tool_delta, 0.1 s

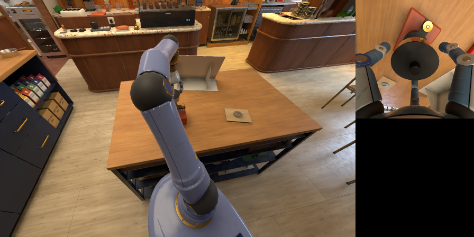R -33 443 572, 0 100 0, -13 0 99, 108, tips 0 -62 147, 53 31 146, -53 31 146. Base. Head -30 48. Camera 645, 0 74 67, 100 0 0

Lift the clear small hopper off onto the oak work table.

R500500500500500500495t500506500i497498500m503498500 B500500500
